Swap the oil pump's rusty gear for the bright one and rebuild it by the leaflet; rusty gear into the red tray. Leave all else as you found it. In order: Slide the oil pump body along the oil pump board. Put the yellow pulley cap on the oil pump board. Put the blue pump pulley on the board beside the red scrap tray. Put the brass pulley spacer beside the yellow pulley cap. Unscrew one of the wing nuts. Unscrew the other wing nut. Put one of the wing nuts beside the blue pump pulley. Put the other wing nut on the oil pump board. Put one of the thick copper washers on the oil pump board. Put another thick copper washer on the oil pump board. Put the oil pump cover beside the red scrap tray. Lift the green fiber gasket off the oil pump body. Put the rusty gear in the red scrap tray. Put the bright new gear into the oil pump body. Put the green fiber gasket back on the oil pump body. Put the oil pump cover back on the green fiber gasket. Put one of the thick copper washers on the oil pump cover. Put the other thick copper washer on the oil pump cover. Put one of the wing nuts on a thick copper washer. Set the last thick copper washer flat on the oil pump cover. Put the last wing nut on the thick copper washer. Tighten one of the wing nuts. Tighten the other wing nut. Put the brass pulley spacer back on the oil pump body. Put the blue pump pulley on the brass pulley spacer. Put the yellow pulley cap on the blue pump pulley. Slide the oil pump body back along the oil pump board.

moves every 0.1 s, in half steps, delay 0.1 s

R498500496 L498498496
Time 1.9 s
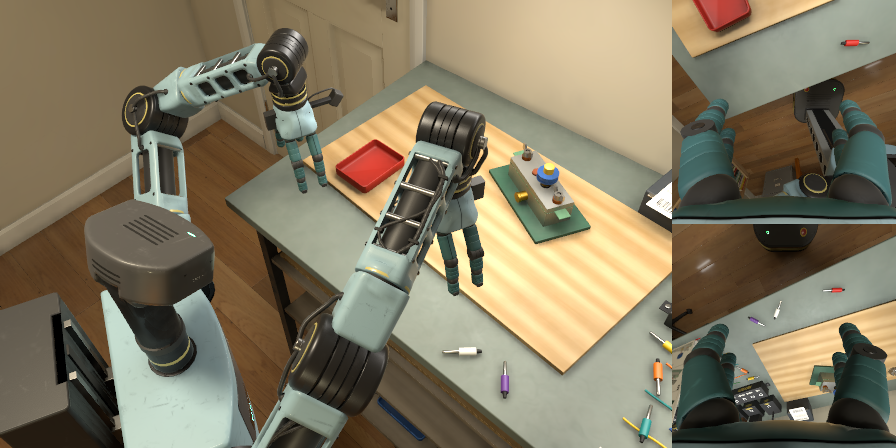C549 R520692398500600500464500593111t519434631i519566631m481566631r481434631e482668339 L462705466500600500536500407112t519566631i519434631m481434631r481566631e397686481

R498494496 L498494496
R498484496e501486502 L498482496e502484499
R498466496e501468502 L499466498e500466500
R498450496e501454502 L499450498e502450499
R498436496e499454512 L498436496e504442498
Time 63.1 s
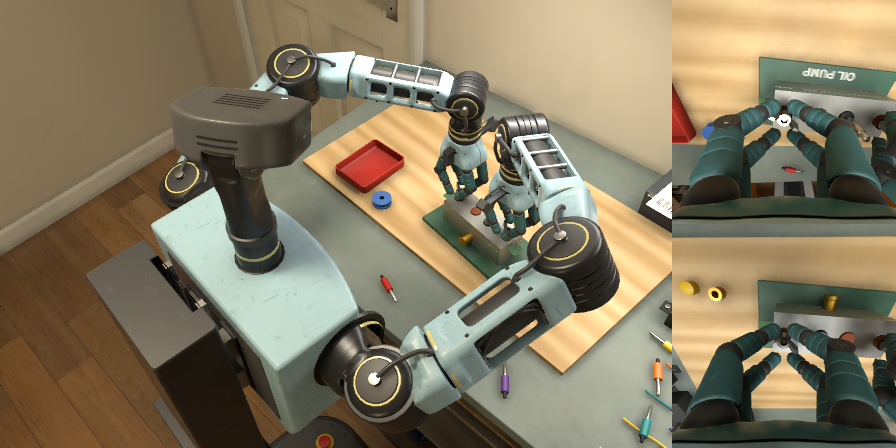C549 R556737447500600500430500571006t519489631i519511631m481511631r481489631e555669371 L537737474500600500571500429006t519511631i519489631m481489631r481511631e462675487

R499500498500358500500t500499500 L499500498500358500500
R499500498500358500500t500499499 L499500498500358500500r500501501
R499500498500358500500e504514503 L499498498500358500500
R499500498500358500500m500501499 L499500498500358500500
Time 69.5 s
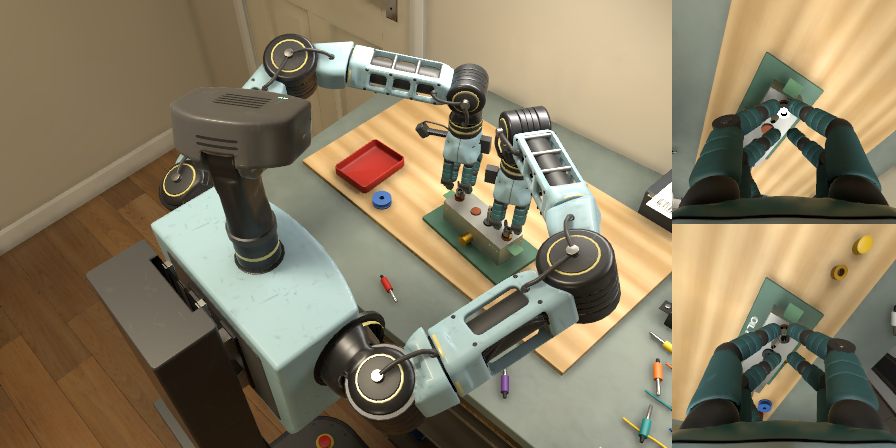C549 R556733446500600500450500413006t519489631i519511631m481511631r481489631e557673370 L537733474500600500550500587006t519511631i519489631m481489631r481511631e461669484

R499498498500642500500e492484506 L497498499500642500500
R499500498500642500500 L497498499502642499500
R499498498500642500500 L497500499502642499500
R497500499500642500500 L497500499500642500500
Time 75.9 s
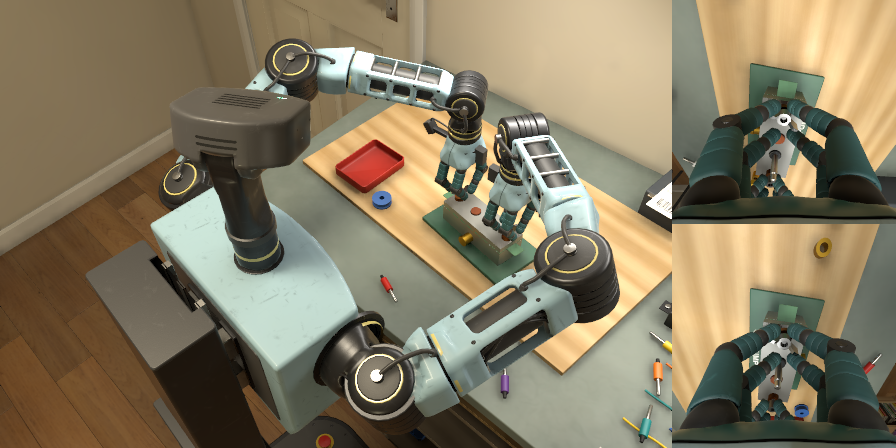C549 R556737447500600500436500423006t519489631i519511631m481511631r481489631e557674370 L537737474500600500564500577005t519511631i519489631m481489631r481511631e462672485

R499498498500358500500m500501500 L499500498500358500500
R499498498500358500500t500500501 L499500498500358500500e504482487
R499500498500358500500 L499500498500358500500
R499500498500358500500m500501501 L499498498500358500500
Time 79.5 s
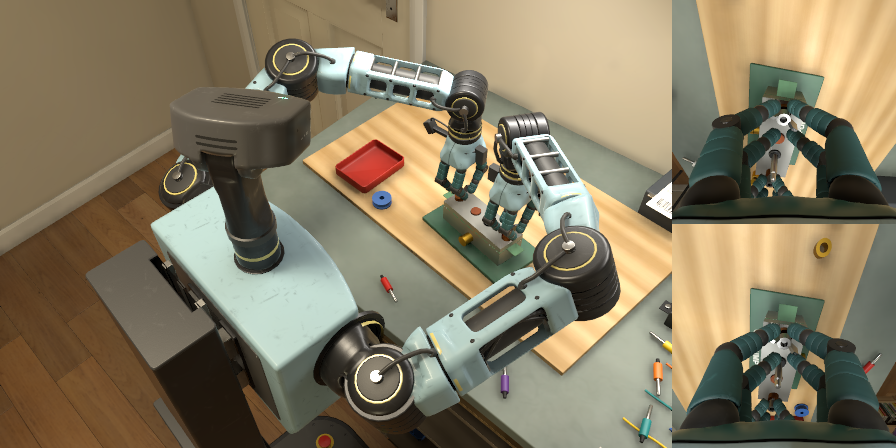C549 R556736447500600500436500423006t519489631i519511631m481511631r481489631e556673370 L537737474500600500564500577006t519511631i519489631m481489631r481511631e462672486

R499500498500358500500 L499498498500358500500
R499500498500358500500 L499500498500358500500
R499500498500358500500t499500500 L499500498500358500500
R499500498499358498500 L499500498500358500500
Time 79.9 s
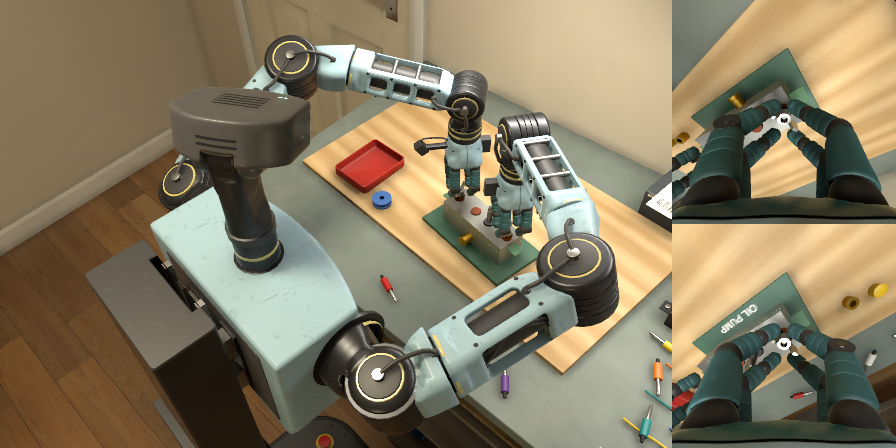C549 R556736447500600500514500401006t519489631i519511631m481511632r481489631e557676370 L537737474500600500486500599005t519511631i519489631m481489631r481512632e462669484

R499500498500384500500m500500499e500504500 L500498500500382500500
R499500498500428500500 L498498501500426500500i500499500
R499498498500468500500 Lr500500499
Lr500499499
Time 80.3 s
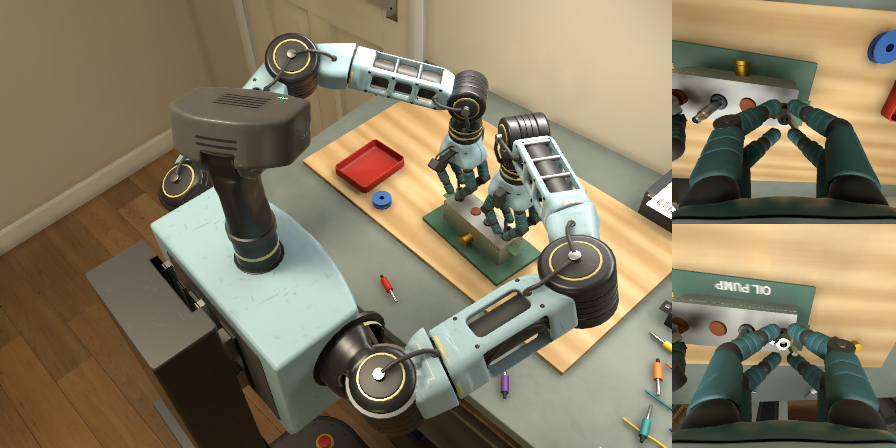C549 R556737446500600500568500427006t518489631i519511631m481511631r481489631e558677370 L537736474500600500431500573005t519511631i519489631m481489631r481512632e462667483

hold
hold
R497484499502516499500t501500500 L499484498500516500500
R497472499502538499500m500500501 L499472498500538500500
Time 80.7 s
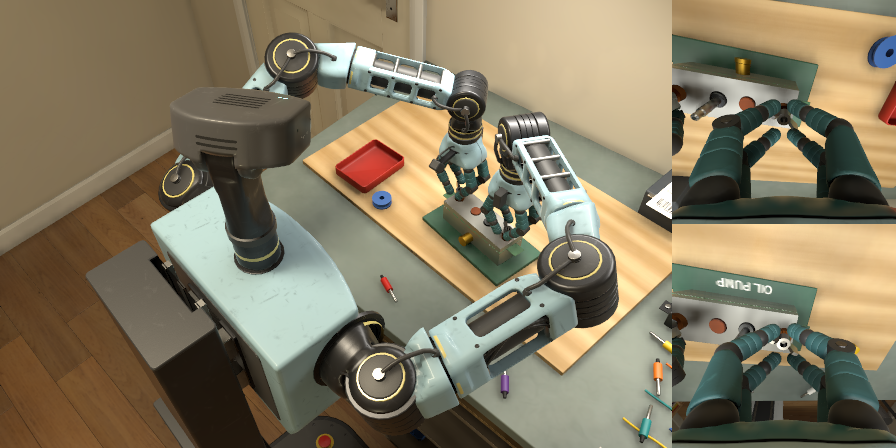C549 R556736447500600500569500428006t518489631i519511631m481511631r481489631e557676370 L537736474500600500430500572006t519511631i519489631m481489631r481511631e462667483

R497474499500574500500 L499474498500576500500e499498498
R496484497500608500500 L497484499500608500500
R499494498500630500500 L497494499500630500500
R499498498500638500500 L497498499500638500500
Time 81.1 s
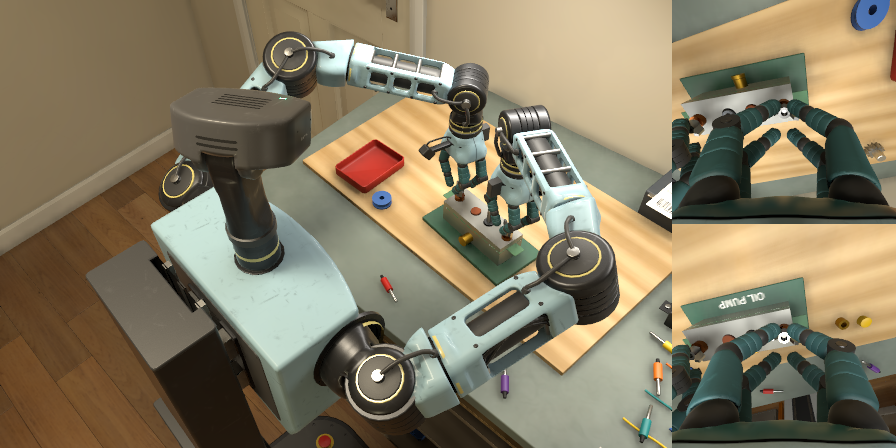C549 R556733447500600500530500405006t519489631i519511631m481511632r481489631e557674370 L537733474500600500469500595006t519511631i519489631m481489631r481511631e462666483

R499500498500640500500 L499500498500642500500
R497498499500642500500 L499500498500642500500
R497498499502642499500 L497500499500642500500
R499498498500642500500e492482502 L497498499500642500500
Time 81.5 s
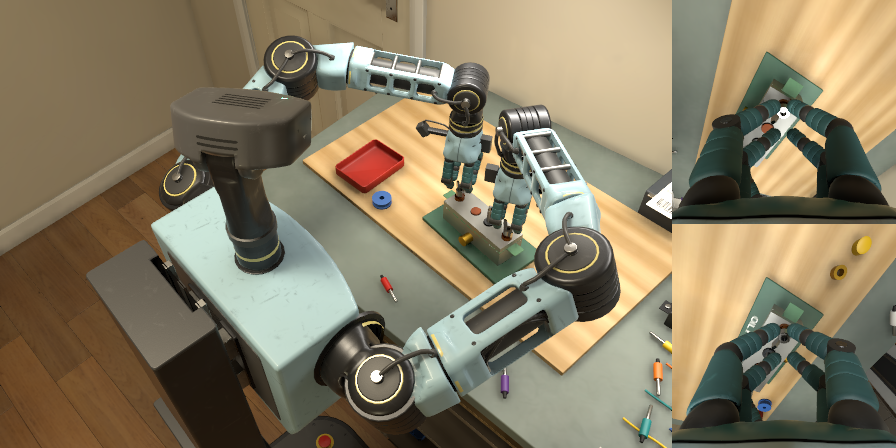C549 R556733447500600500450500413006t519489631i519511631m481511632r481489631e556673370 L537733474500600500550500587006t519511631i519489631m481489631r481511631e462670485

R499498498500642500500 L496498497500642500500
R499498498500642500500 L497498499502642499500
R497500499500642500500 L497500499502642499500e501508502
R497500499500642500500 L499500498500642500500
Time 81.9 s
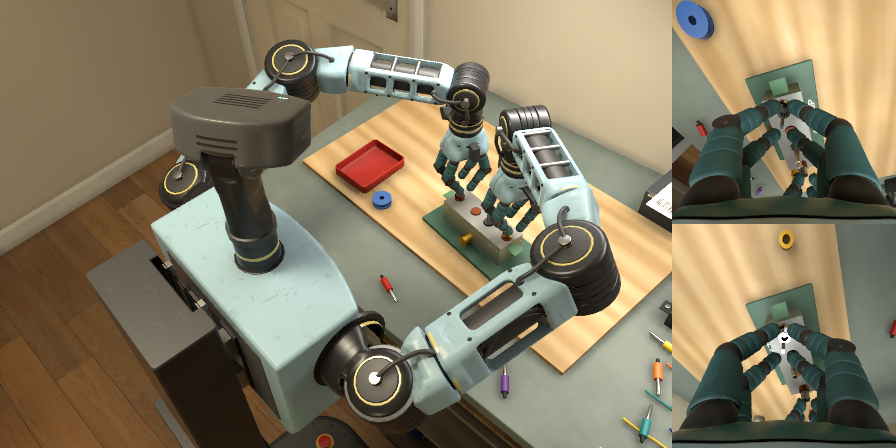C549 R556733447500600500402500479006t519489631i519511631m481511632r481489631e555669370 L537733474500600500598500521006t519511631i519489631m481489631r481511631e462673486

R499500498500642500500 L499498498500642500500
R499498498502642499500 L498498496500642500500
R499498498502642499500 L497500499500640500500
R496500497502632499500e488480506 L497502499500630500500
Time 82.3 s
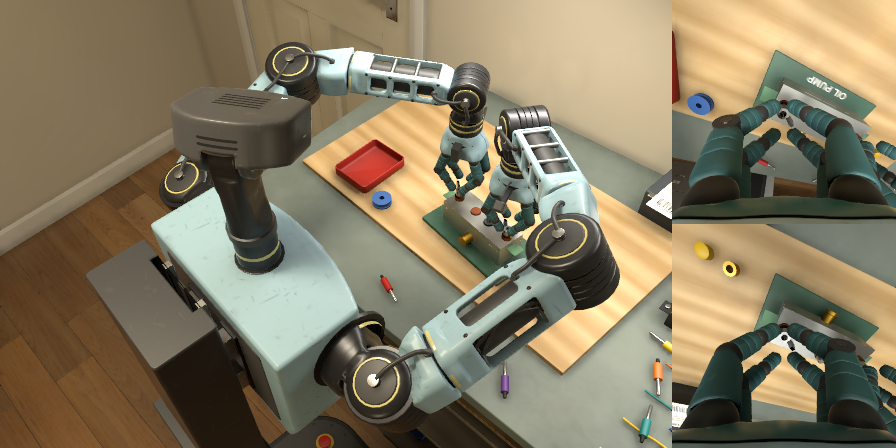C549 R556733447501600500419501558006t519489631i519511631m481511632r481489631e554667371 L537733474500600500581500442006t519511631i519489631m481489631r481511631e462674486

R496512497500580500500 L497514499500578500500
R499524498500514500500 L497524499499514498500
R499522498500444500500 L497522499499444498500
R499512498500396500500 L499512498500398500500
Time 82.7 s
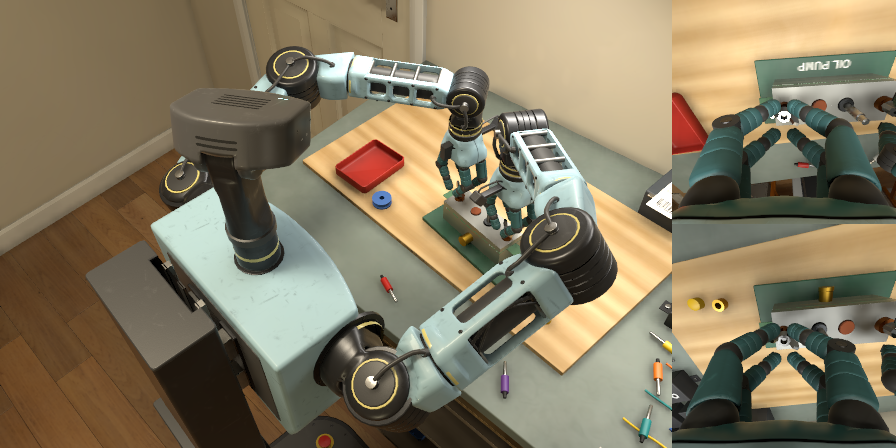C549 R556735447501600500447501585006t519489631i519511631m481511632r481489631e553665371 L537735474500600500553500415006t519511631i519489631m481489631r481511631e462677487

R499504498500370500500 L499504498500372500500
R498500496500360500500 L499500498500362500500e505486493
R499500498498358501500t499500500m500500499 L499500498500358500500r500501501
R499500498500358500500 L499500498500358500500
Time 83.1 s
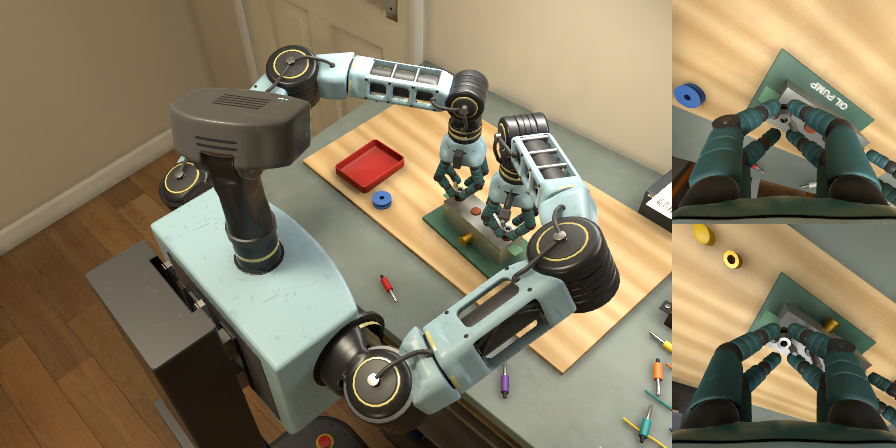C549 R556736447500600500404500527006t519489631i519511631m481511632r481489631e555669371 L537736474500600500596500473006t519511631i519489631m481489631r481510630e462676487

R499500498500358500500 L499498498500358500500
R499500498500358500500 L499498498500358500500r500502501
R499500498499358498500 L497500499500358500500
R497500499499358498500e502512504 L497500499500358500500
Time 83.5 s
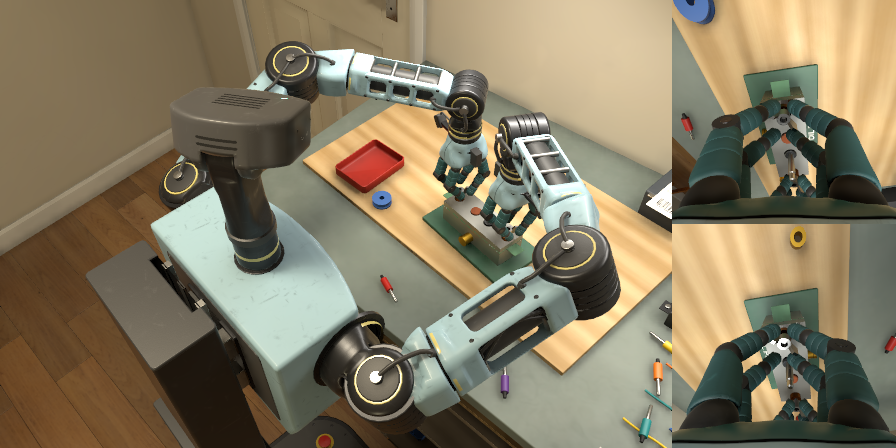C549 R556736447500600500415500447006t518489631i519511631m481511631r481489631e556672370 L537736474500600500585500553006t519511631i519489631m481489631r481511631e462674486

R499500498500358500500 L499500498500358500500e505482488
R499500498500358500500 L499498498500358500500i500501500
R499500498500358500500 L499498498500358500500
R499498498500358500500m500499501 L499498498500358500500
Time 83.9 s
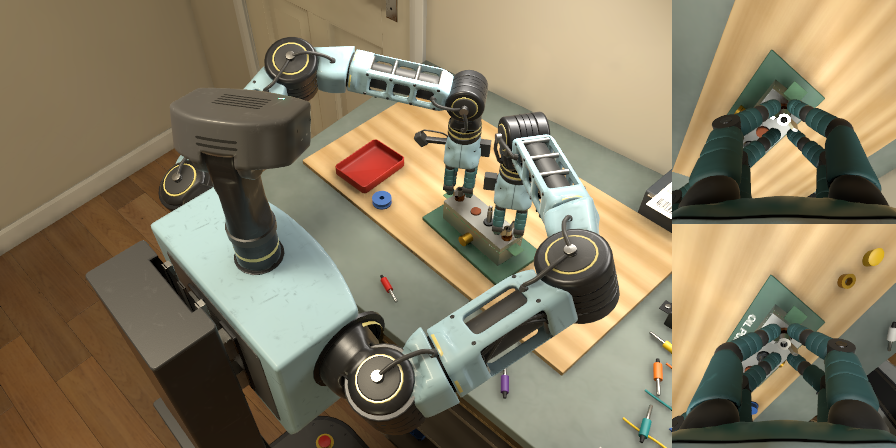C549 R556736447500600500482500402006t518489631i519511631m481511631r481489631e557674370 L537736474500600500518500598005t519511631i519489631m481489631r481511631e462671485

R499500498500358500500 L499498498500358500500
R499496498500368500500 L500496500500368500500
R497486499500420500500 L498484501500420500500
R497474499500486500500e496486500 L497472499500484500500i500499500
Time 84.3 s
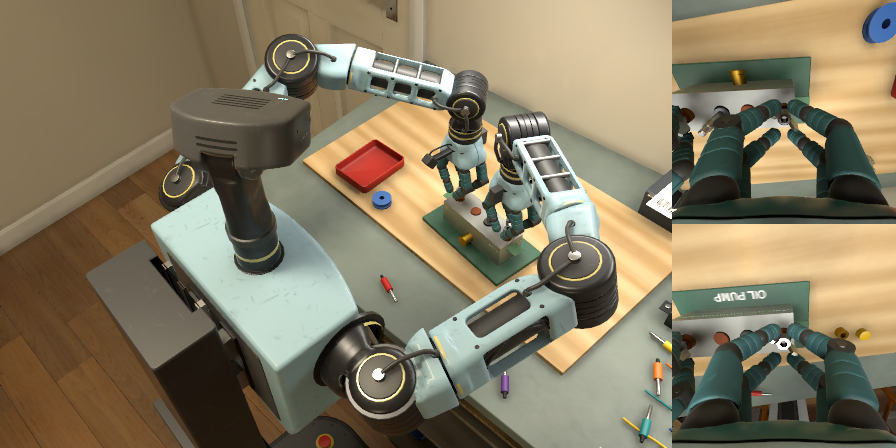C549 R556736446500600500558500419006t518489631i519511631m481511632r481489631e558677370 L537736474500600501442500581005t519511631i519489631m481489631r481512632e462668483

R497474499502556499500 L497474499500554500500
R497484499502604499500 L497484499500602500500r500499499
R499492498500630500500m500501500 L497494499500630500500
R499498498500638500500 L499500498500640500500
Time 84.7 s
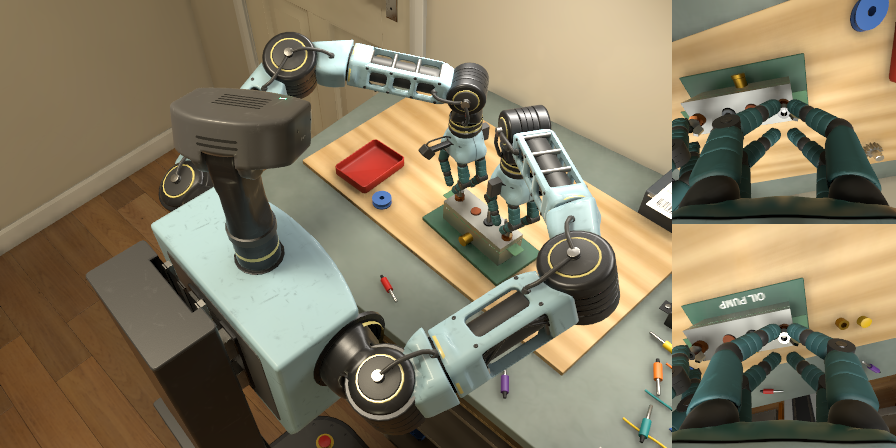C549 R556733447500600500521500402006t518489631i519511631m481510632r481489631e557674370 L537733474500600500479500598006t519511631i519489631m481489631r481511631e461668484

R499498498500640500500 L499500498500642500500
R497498499500642500500e493484504 L497500499500642500500
R496498497500642500500 L497498499500642500500
R496500497500642500500 L496498497500642500500
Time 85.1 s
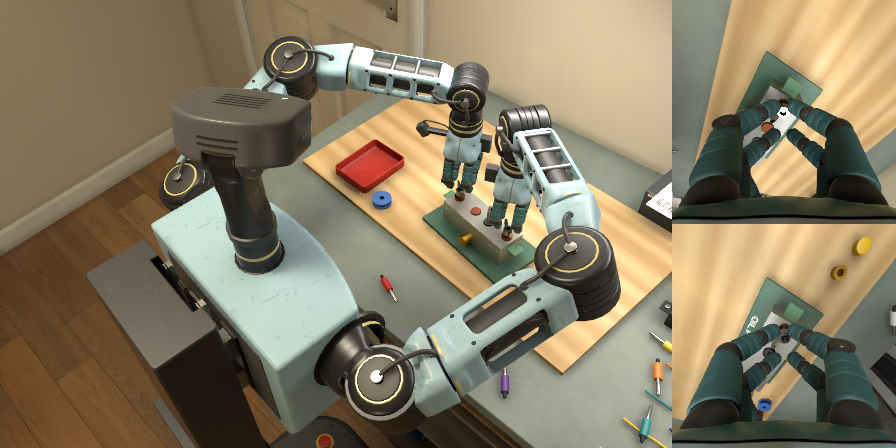C549 R556733447500600500450500413006t518489631i519511631m481511632r481489631e556672370 L537733474500600500549500587006t519511631i519489631m481489631r481511631e461670485

R499500498500642500500 L497500499500642500500e505514502
R499500498500642500500 L499500498500642500500
R499498498500642500500 L499500498502642499500
R497498499502642499500 L499498498502642499500
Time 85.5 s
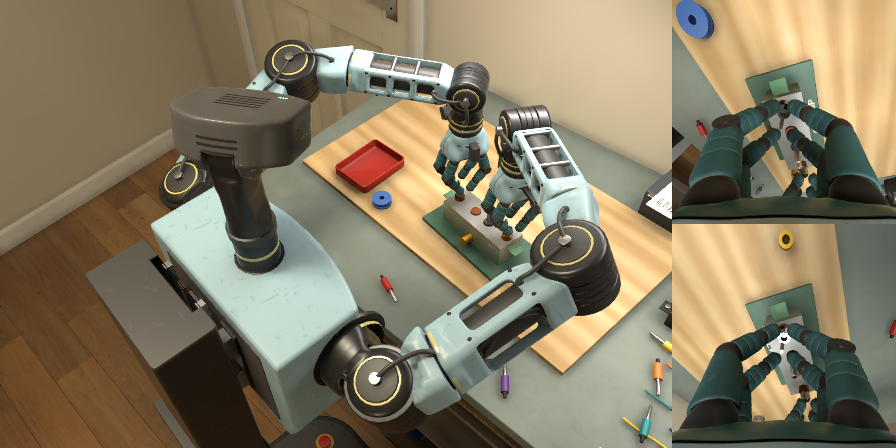C549 R556733446500600500402500479006t518489631i519511631m481511632r481489631e555669370 L537733474500600499598501522006t519511631i519489631m481489631r481511631e461673486

R497498499502642499500e489480505 L497498499502642499500
R499498498500642500500 L497498499500642500500
R499498498500642500500 L497500499500642500500
R499500498500632500500 L499502498500632500500
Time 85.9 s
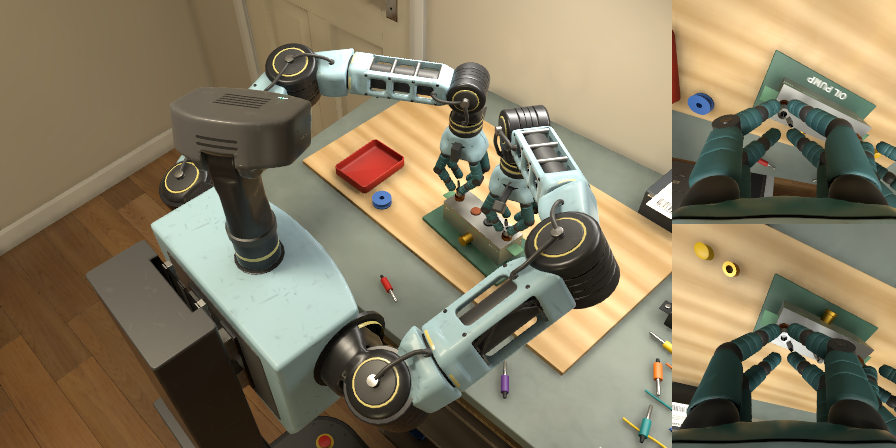C549 R556733447501600500425501566006t518489631i519511631m481511632r481489631e553665371 L537733474500600500575500434006t519511631i519489631m481489631r481511631e462676487

R499514498500580500500 L497514499500578500500
R499524498502514499500 L497524499500514500500
R499524498500450500500 L497522499500448500500e502504499
R499512498500406500500 L499512498500408500500e504496495
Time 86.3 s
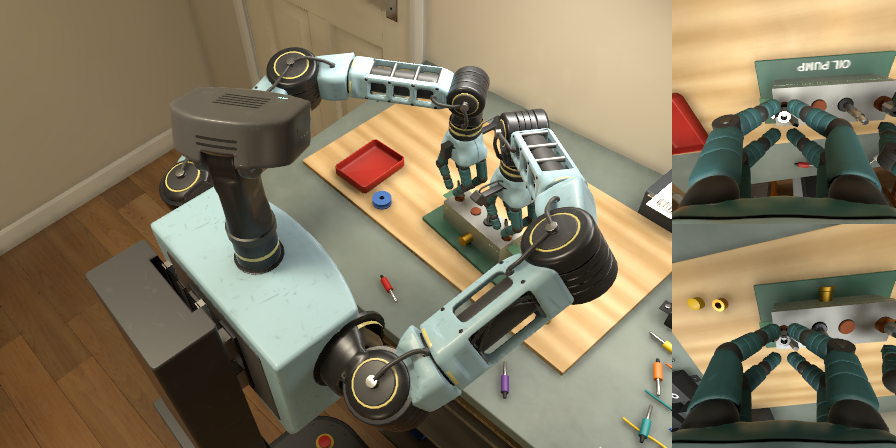C549 R556735447501600500447501585006t518489631i519511631m481511632r481489631e553665371 L537735474500600500553500415006t519511631i519489631m481489631r481511631e462678487

R497504499500384500500 L498502496499384498500e503490496
R499500498500384500500 L499500498500384500500r500501501
R499500498500416500500m500500499 L499500498500416500500r500502501
Rt500499500 L499500498500454500500
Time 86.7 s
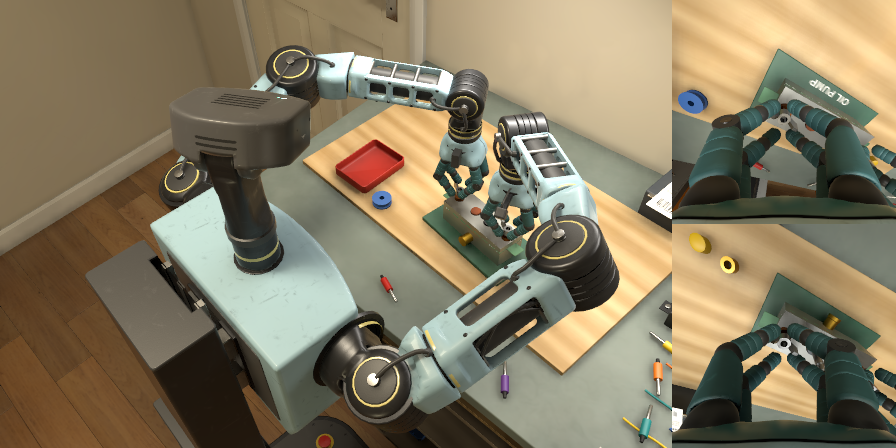C549 R556736447500600500407500538006t518489631i519511631m481511631r481489631e554668371 L537736474500600500593500463006t519511631i519489631m481489631r481510630e462676487

R499500498500484500500 Lr500502501
hold
hold
hold
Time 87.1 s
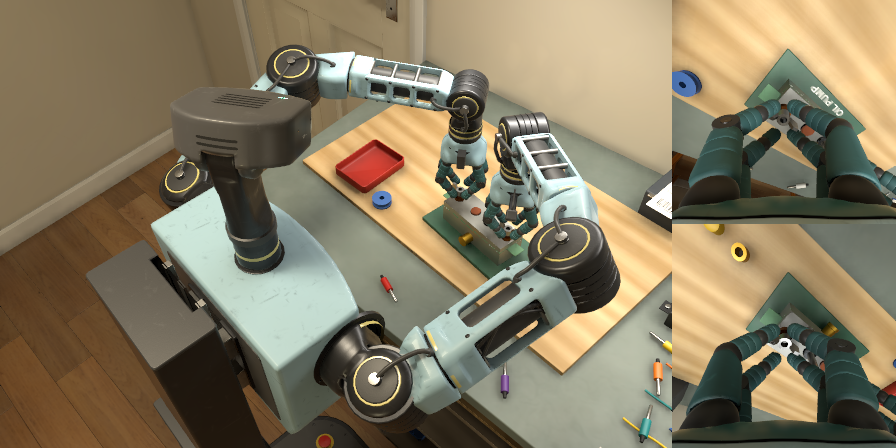C549 R556736447500600500403500526006t518488631i519511631m481511631r481489631e555669371 L537736474500600500597500475006t519511631i519489631m481489631r481511631e462676487

R496498497500460500500t500501500 L497498499500460500500
R496494497500424500500t500494500i500506500m500506500r500493500 L497496499500424500500t500506500i500494500m500494500r500506500
R497476499500428500500t500490500i500510500m500510500r500489500 L497476499500428500500t500511500i500490500m500490500r500510500
R499460498500450500500 L499460498500452500500
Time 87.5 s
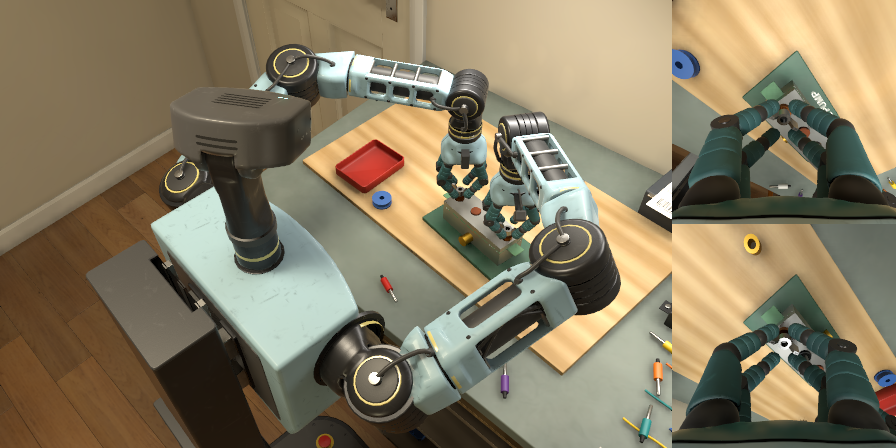C549 R556736446500600500400500501012t518486631i519514631m481514631r481486631e555669370 L537736474500600500600500500012t519514631i519486631m481486631r481514631e462676487

R497462499500444500500i500506500 L499460498502444499500m500494500
R500478496500418500500r500498500 L496476500500418500500
R510492484500414500500e505504488 L487490514500412500500e492484502
R519498472500430500500 L480498526500428500500
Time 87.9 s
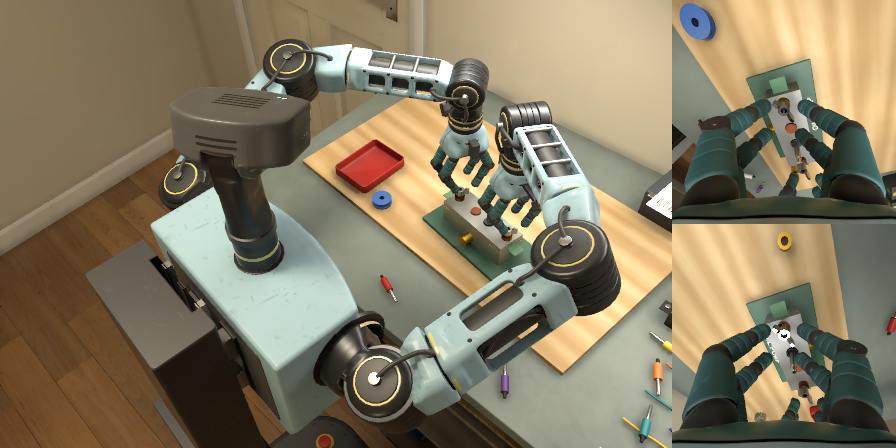C549 R556731446500600500407500463026t518479631i519521631m481521631r481479631e555669370 L537730474500600500593500538026t519522631i519479631m481479631r481521631e461672486

R516498474499458498500 L481500523500458500500
R507498483
L493498504
R499500498500498500500
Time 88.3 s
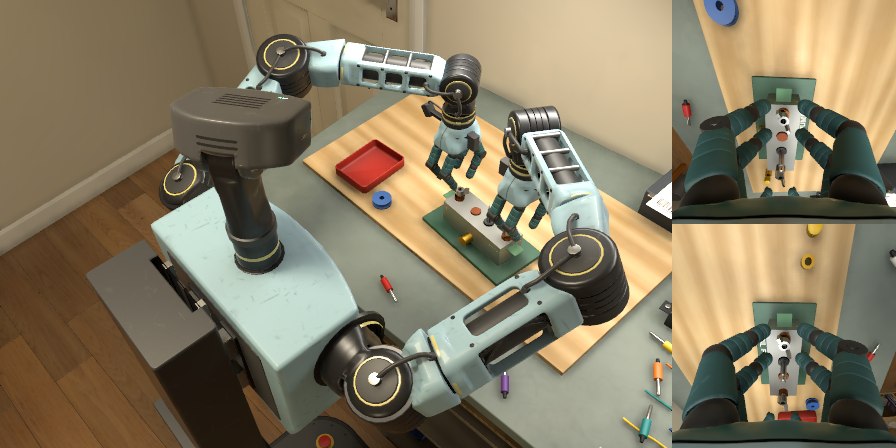C549 R559730443501600500419500441027t518479631i519522631m481521631r481479631e557669366 L534730477501600500580500560027t519522631i519479631m481478631r481521631e458671488

R499500498
hold
hold
R497514499 L496514497501498502500
R499528498 L496530497501496502500
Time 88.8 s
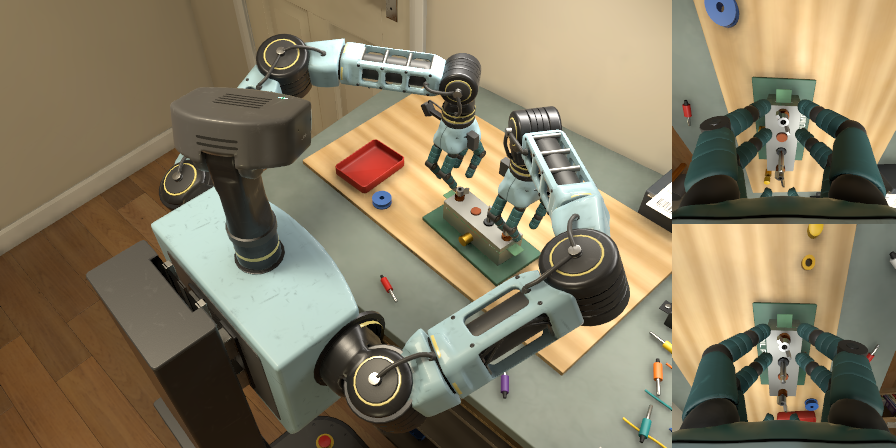C549 R559731443500600500420500440027t518479631i519522631m481521631r481479631e557669366 L534730478500600500580500560027t519522631i519479631m481478631r481521631e458671488

R499538498 L496540497
R499536498 L497538499500496500500
R497524499 L497526499
hold
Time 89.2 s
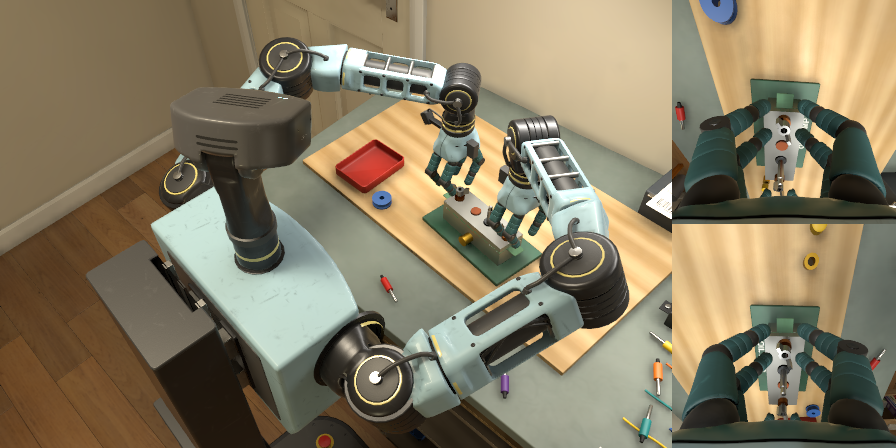C549 R559736443500600500420500440027t518479631i519522631m481521631r481479631e557671366 L534736477499600500579500561027t519522631i519479631m481478631r481521631e459673488

hold
Rt500505500i500495500m500496500r500505500 Lt500495500i500505500m500505500r500494500
hold
Rt500505500i500495500r500505500 Lt500495500i500505500m500505500r500494500
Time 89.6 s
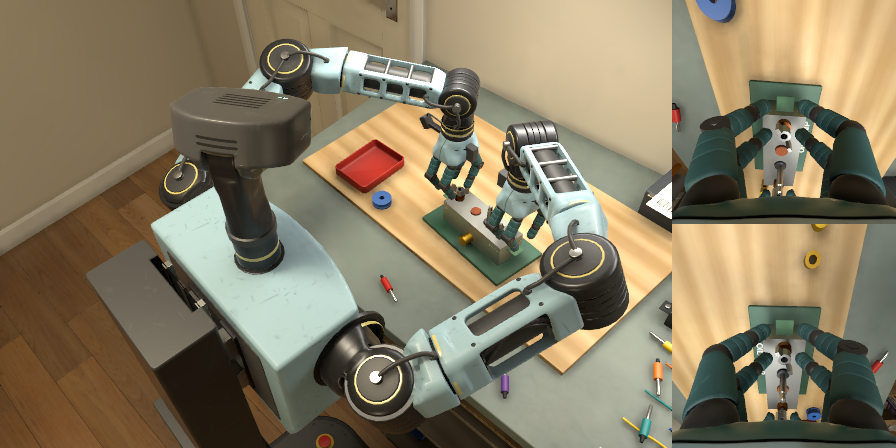C549 R559738443500600500420500440025t518480631i519521631m481520631r481479631e558672367 L534738477499600500578500562025t519521631i519480631m481479631r481520631e459674488

Rt500505500i500494500m500496501r500505500 Lt500495500i500505500m500505500r500494500
Rt500505500i500495500m500496501r500505500 Lt500495500i500505500m500505500r500494500
Rt500505500i500494500m500496500r500505500 Lt500495500i500505500m500505500r500494500
Rt500505500i500494500m500499500r500501500 Lt500495500i500505500m500500499r500500499
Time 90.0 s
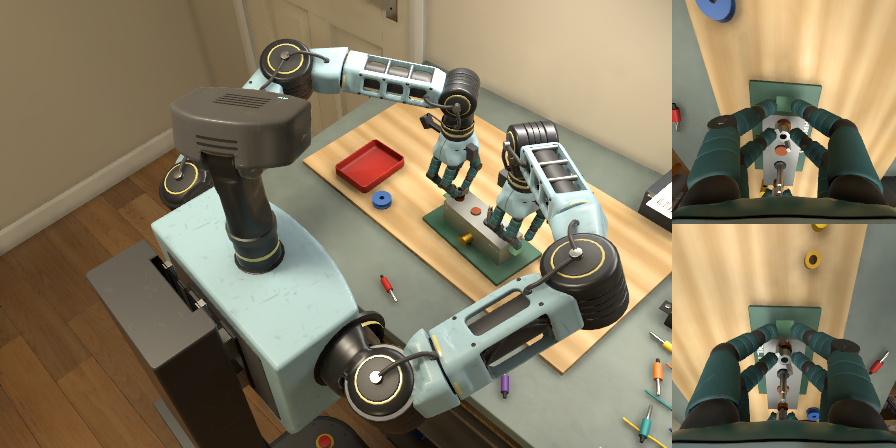C549 R559738443500600500420500440011t518487631i519514631m481516631r481485631e558672367 L534738477499600500578500562012t519514631i519486631m481484631r481514632e459674488

Rt500505500i500494500 Lt500495500i500505500m500500499r500500499
Rt500505500i500494500 Lt500495500i500505500
Rt500502500i500499499m500497499r500503499 Lt500495500i500505500
Rt500502498i500495497m500492497r500508497 Lt500499499i500501499m500502499r500497499
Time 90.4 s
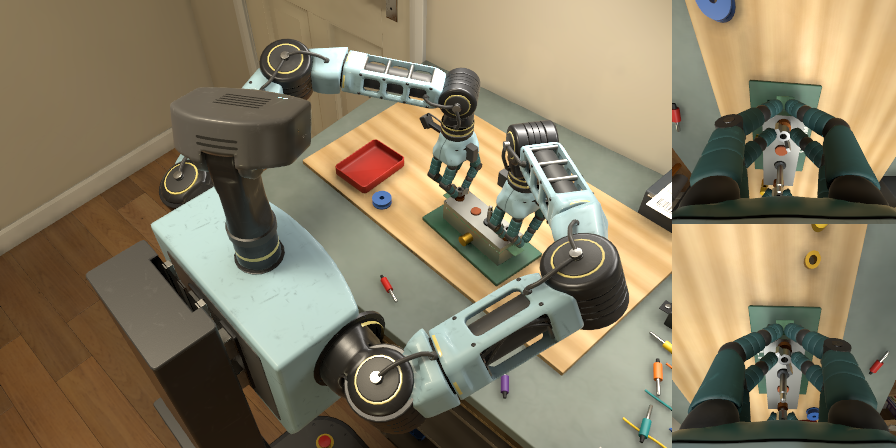C549 R559737443500600500420500440000t518493631i519508631m481516632r481485632e558672367 L534738477500600500578500562000t519508631i519492631m481484631r481515632e459674488

Rt500506497i500490495m500487495r500514495 Lt500497498i500506497m500508498r500491497
Rt500509495i500485492m500482492r500518492 Li500505497m500507498r500492497
R498492496t500502499i500495498m500492497r500508497 L497492499t500494497i500509495m500511496r500488495
R498484496t500501500i500498499m500495498r500505498 L497484499t500499499i500503498m500504498r500495498
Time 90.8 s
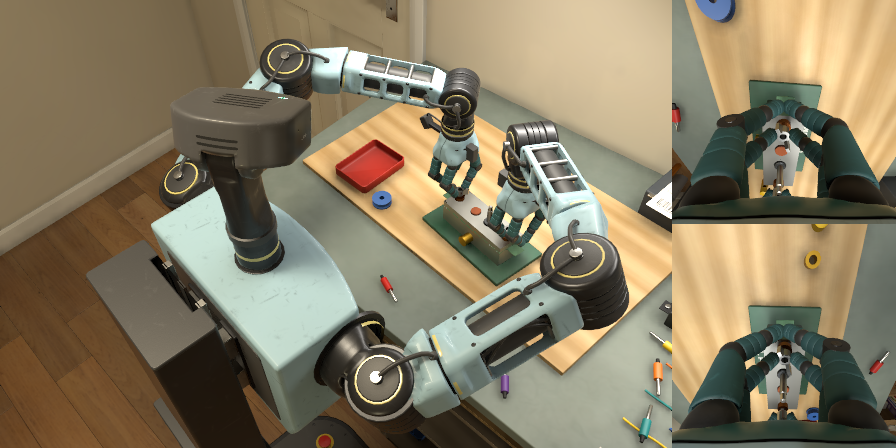C549 R559738443500600500420500440000t518494630i519505630m481514631r481487631e558672367 L534738477499600500578500562000t519506630i519493630m481485631r481513631e459674488

R498474496t501500500i500499499 L497474499i500503499
R497470499t500500499 L499470498
R497468499t500501499i500498499 L499468498i500503499
R497470499 L499470498m500505499
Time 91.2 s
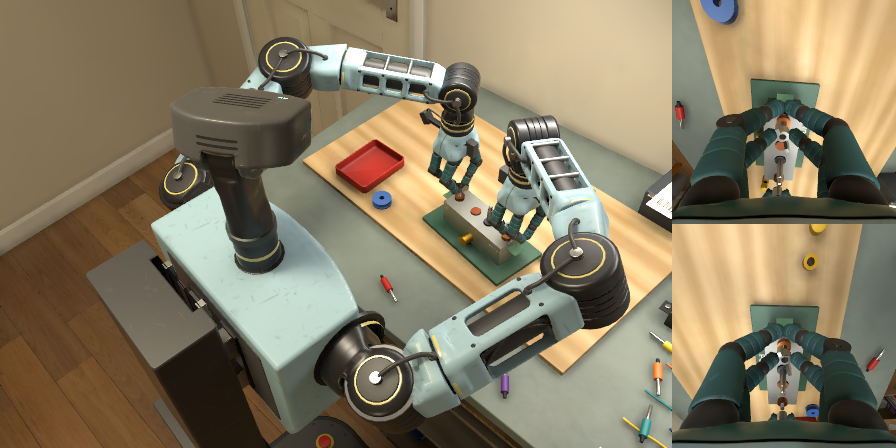C549 R559734442500600500420500441000t519493630i519507630m481515631r481487631e557671366 L534734478500600500578500562000t519507630i519493630m481485631r481513631e458672488

R497478499t500502500i500497499 L497478499
hold
hold
R499498498
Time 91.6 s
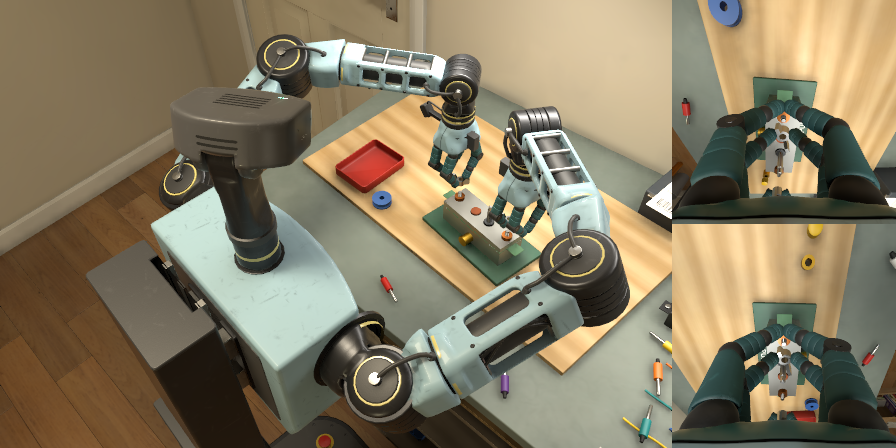C549 R559730443500600500420500440000t519493630i519506630m481515631r481487631e557669366 L534731478500600500579500562000t519507630i519493630m481485631r481513631e458671488

hold
L498498496
R504502494501506502500 L494500501500496500500
R513506486501518502500 L484504508500486500500
R524510481500530500500 L473510518500474500500
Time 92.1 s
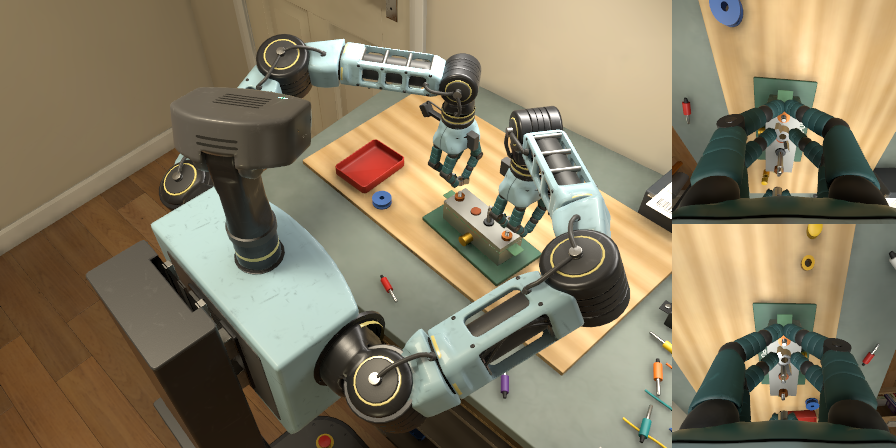C549 R559730442500600500419500442000t519493631i519506630m481515631r481487631e557669366 L534731478499600500578500563000t519507630i519493630m481485631r481513631e458671488

R532514475500540500500 L465514525500464500500
R536516473500544500500 L460516527500458500500
R538520469500548500500 L456520529500456500500
R536522470500546500500 L460520527500460500500
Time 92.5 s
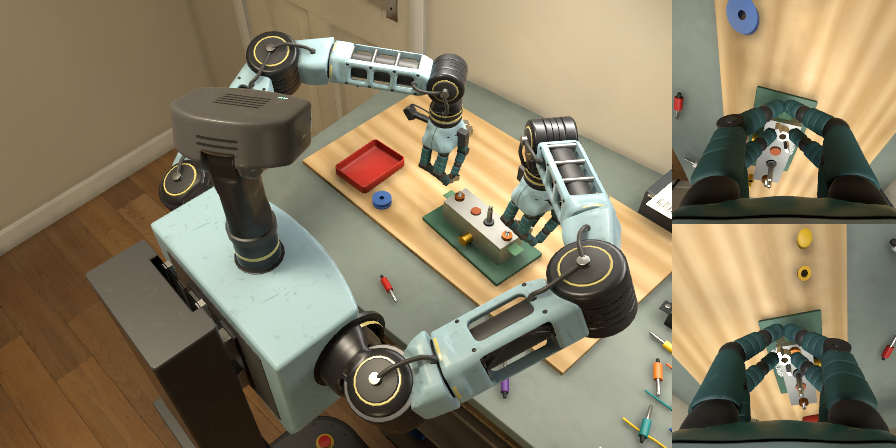C549 R565733438500600500408500462000t519493631i519506630m481515631r481487631e558670362 L528733482500600500563500578000t519507630i519493630m481485631r481513631e453671491

R534524474500542500500 L464520525500464500500
R532530475500540500500 L465528525500466500500
R536542473500542500500 L464540525500462500500
R536556470500546500500 L460558527500458500500
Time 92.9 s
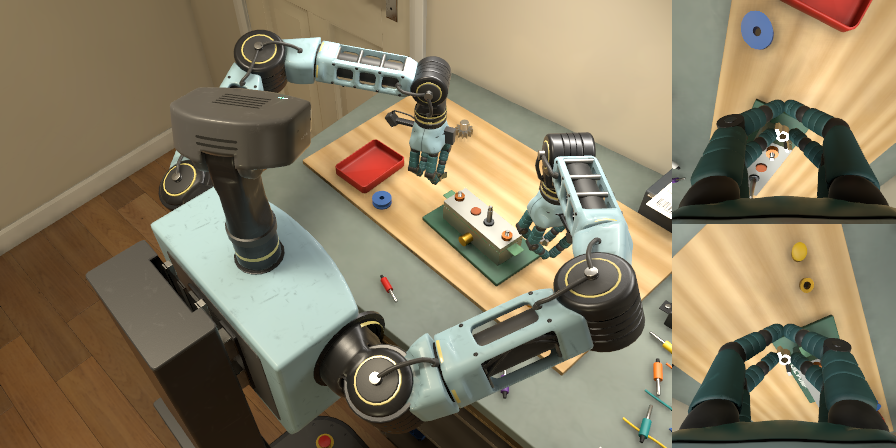C549 R572739433499600500401499490000t519493631i519506630m481515631r481487631e560673358 L521739487500600500542500591000t519507630i519493630m481485631r481513631e445672495

R539570471500548500500 L461574529500458500500e474520515
R534572474499542498500 L465576525500464500500
R524564481499530498500 L475566517500474500500
R513546486500518500500 L486544507
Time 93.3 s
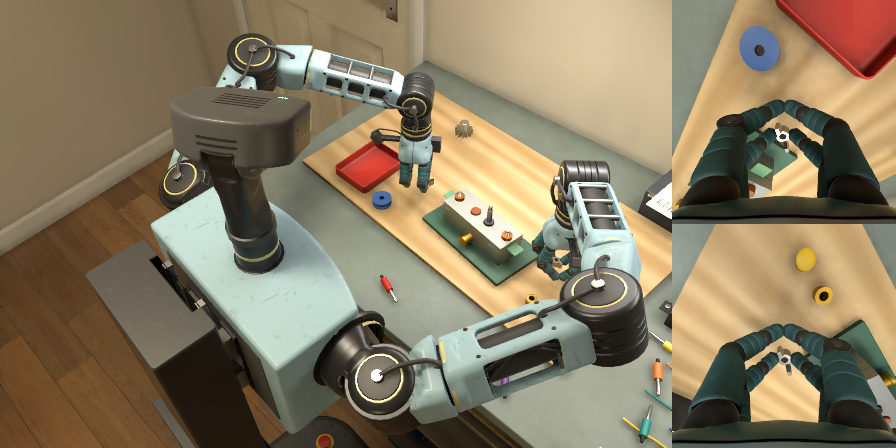C549 R577749430499600500401499513000t519493631i519506630m481515631r481487631e562676356 L516750491500600500522500597000t519507630i519493630m481485631r481513631e442675497

L492524502
hold
hold
R499500498
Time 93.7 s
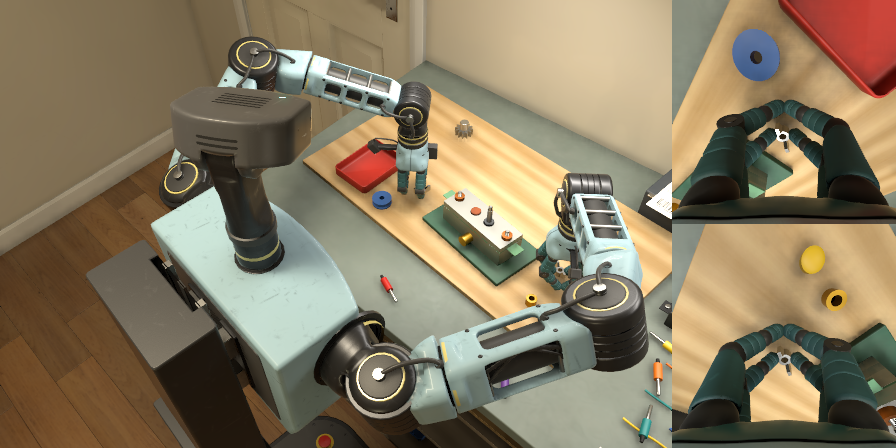C549 R579754429499600500402499518000t519493631i519506630m481515631r481487631e562679356 L515754492500600500519500598000t519507630i519493630m481485631r481513631e441677498

hold
hold
R497504499501500497500 L497504499
R497510499 L496510500500498500500
R497514499 L496514500
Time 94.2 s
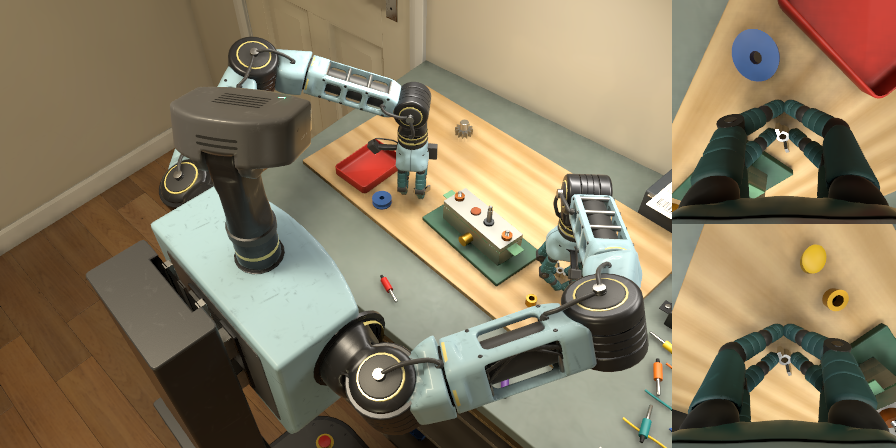C549 R579755429500600500402500518000t519493631i519506630m481515631r481487631e562679356 L515755492500600500519500598000t519507630i519493630m481485631r481513631e441677498

R499514498 L497514499
Rt500497500i500502500m500497499r500502499 Lt500502500i500498500m500502499r500498499
Rt500491501i500509501m500503500r500496500 L499504498t500509501i500491501m500497500r500504500
Rt500487501i500514501m500506500r500492500 Lt500514501i500486501m500494500r500508500
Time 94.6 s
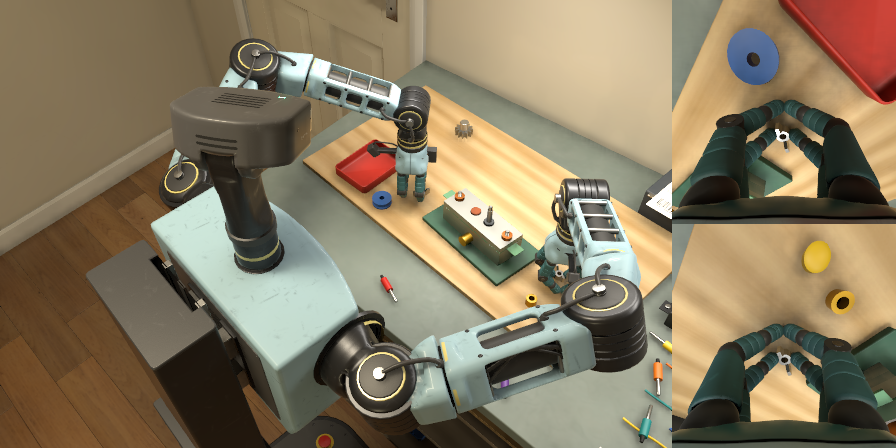C549 R579757429500600500402500518000t519491631i519507630m481515631r481486631e563680356 L515757492500600500518500598000t519508630i519492630m481484631r481513631e442678498

Rt500489500i500513501m500507500 Li500487501m500494500r500508500
Rm500505500 Li500492500m500496500
Rm500502500
Lr500501500
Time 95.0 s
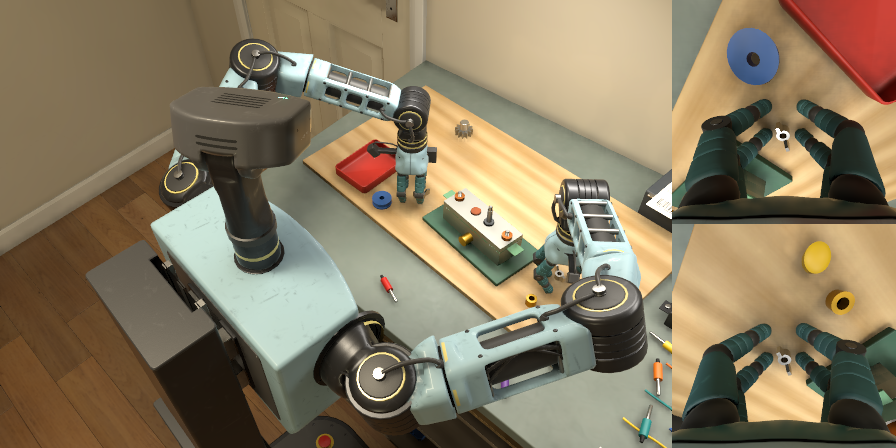C549 R579757429500600500402500518026t519479631i519521631m481522631r481479631e563680356 L515757492500600500518500598026t519521631i519479631m481478631r481521631e442678498

hold
R497494499 L497492499
R497486499 L497484499
R497472499e496482505 L499470498
R496458500e495478503 L500458496500498500500
R483442506500512500500 L509440486500488500500
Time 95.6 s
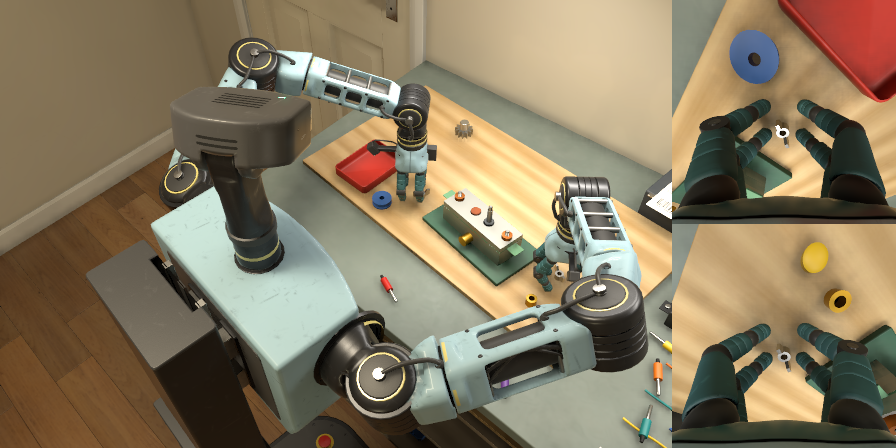C549 R579755429500600500402500518027t519479631i519522631m481522631r481479631e562679356 L515755492500600500518500598026t519521631i519478631m481478631r481522631e441677498

R469430514501524502500t500499500 L517426476498476501500t500501500
R456426523502536504500 L525422465496464500500
R450430526502542504500 L529426460496460500500
R448444526500542504500 L530442462496462500500
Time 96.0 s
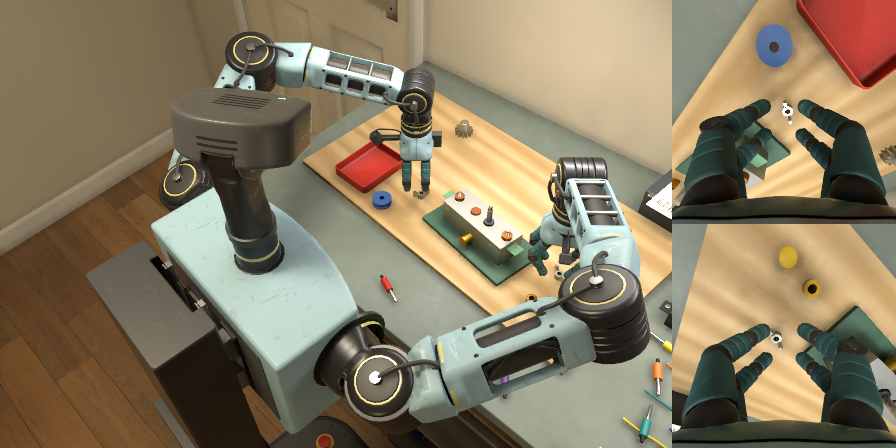C549 R575744431500600501404499529027t519478631i519522631m481522631r481479631e561673356 L517744489500600499506501600027t519522631i519478631m481478631r481522631e442673497

R452456525500540504500 L527458466496464500500
R454466524503536505500 L526470464496464500500
R456474523503536505500 L530476462497460499500
R452480525503538505500 L533482459496458497500e532484479
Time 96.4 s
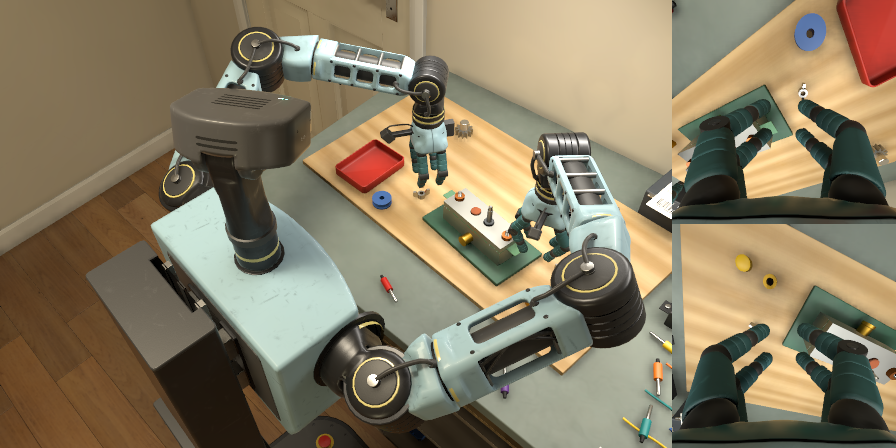C549 R566735436498600502415497553028t519478631i519522631m481522631r481479631e559668359 L523735482501600496481504598027t519522631i519478631m481478631r481522631e448669493

R448486526504542503500 L534486456496456497500
R445490528504544503500 L532490457495456498500
R447494527505544504500 L530494458495456498500
R456504523505536504500 L526504467495464496500
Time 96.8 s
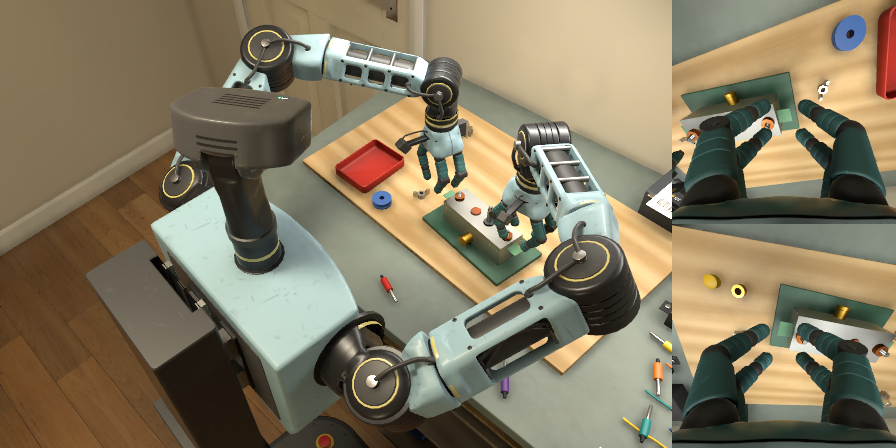C549 R558733440497600504429495570028t519478631i519522631m481522631r481479631e557666362 L528733476502600495460505591027t519522631i519478631m481478631r481522631e452667490

R468514516504526503500 L519514475498474496500
R480514508501514502500 L510514484499486498500
hold
hold
